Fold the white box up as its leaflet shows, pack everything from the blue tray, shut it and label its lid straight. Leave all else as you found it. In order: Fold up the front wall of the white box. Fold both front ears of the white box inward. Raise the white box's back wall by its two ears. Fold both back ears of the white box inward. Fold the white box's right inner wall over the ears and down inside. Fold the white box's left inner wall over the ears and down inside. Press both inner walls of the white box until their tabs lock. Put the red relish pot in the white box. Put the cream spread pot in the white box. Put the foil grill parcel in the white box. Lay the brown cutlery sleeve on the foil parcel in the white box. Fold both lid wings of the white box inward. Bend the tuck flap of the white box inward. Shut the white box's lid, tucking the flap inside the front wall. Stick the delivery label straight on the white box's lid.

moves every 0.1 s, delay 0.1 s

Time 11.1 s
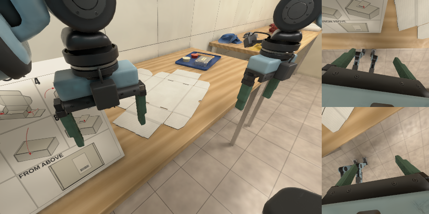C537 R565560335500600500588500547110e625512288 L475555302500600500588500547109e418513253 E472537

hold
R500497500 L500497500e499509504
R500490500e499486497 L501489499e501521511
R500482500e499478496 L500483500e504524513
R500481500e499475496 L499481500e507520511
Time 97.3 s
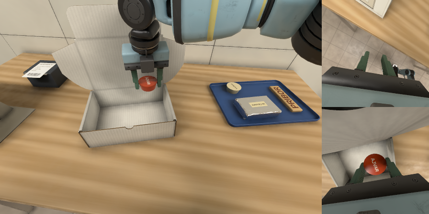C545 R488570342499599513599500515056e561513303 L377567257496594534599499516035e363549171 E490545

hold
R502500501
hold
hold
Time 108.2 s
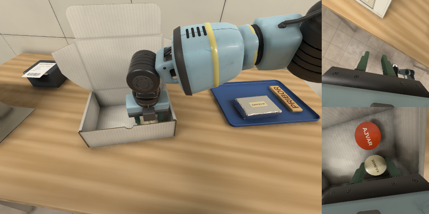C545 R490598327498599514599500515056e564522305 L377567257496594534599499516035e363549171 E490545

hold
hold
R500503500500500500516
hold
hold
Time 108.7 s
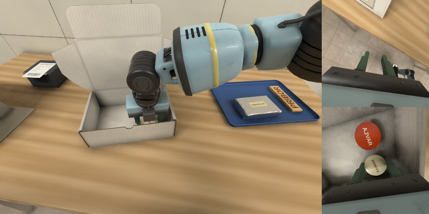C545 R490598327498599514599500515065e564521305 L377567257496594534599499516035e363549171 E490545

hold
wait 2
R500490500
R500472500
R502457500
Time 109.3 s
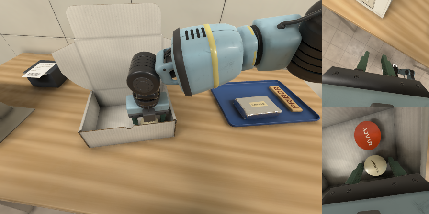C545 R490597326498599514599500515072e564521305 L377567256496594534599499516035e363549171 E490545

R505449500500502500500e508476492
R514453502499507500500e513474490
R529462505499513500500
R545474508500520500500 L500500500
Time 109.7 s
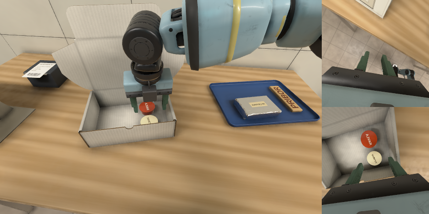C545 R493578327498599514599500511072e568511302 L377567257496594534599499516035e363549171 E490545

R558485511500527500500
R566493512500530500500
R569496512500531500500e551508488
R568499512500531500500e549513487
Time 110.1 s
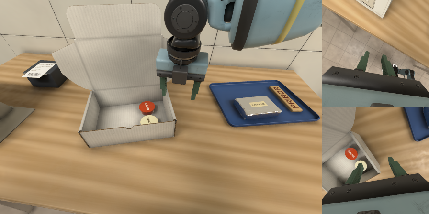C545 R516570331503599514597501474072e586508297 L377567257496594534599499516035e363549171 E490545

R567504512499532500500e545519487
R568509513499532500500
R568512514500531499500
R567513514500531499500
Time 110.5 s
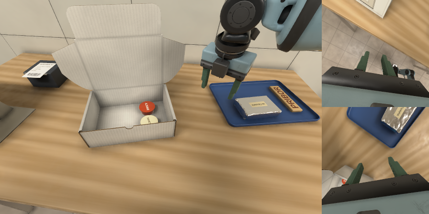C545 R545571336508599510574501433072e607515291 L377567257496594534599499516035e363549171 E490545

R567514513500531500500e529513482
R568514513500532500500e526510481
R567513514500531499500
R552511510500524499500
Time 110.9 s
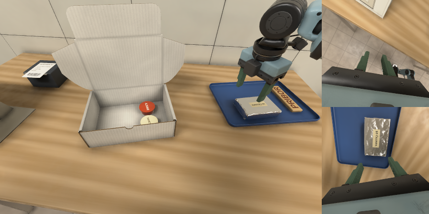C545 R574577342512599505535500406072e620521283 L377567257496594534599499516035e363549171 E490545

R525506505500512499500
R505501501
R498499500
hold
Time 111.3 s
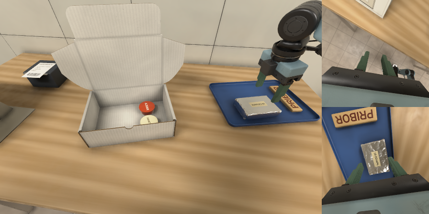C545 R588580345514599502514500401072e624524280 L377567256496594534599499516035e363549171 E490545

hold
R499505500500499500530
R498510500
R498512500
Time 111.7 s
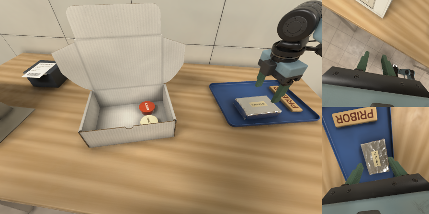C545 R588580345514599502514500401081e624524280 L377567257496594534599499516035e363549171 E490545

R498512500
R498512500500499500500
R498513500
R499519500
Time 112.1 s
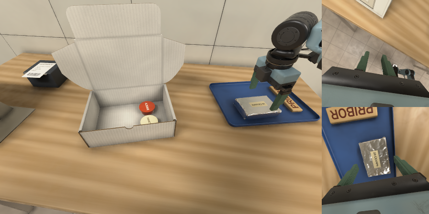C545 R587586345514599502515500401102e623526281 L377567257496594534599499516035e363549171 E490545

R500525500e499504502
R500524500e500504501
R500518500
R500510500
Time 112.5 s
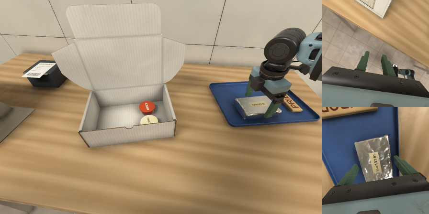C545 R587595345514599502515500401102e623528282 L377567257496594534599499516035e363549171 E490545

hold
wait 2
R500500500
R500500500500500500482
R500501500
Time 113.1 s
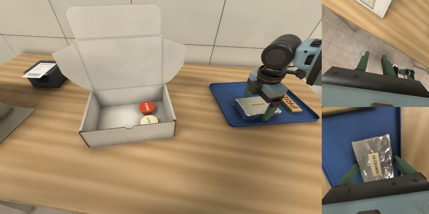C545 R587598345514599502515500401102e623530282 L377567257496594534599499516035e363549171 E490545

hold
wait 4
R500500500
R500493500
R500479500
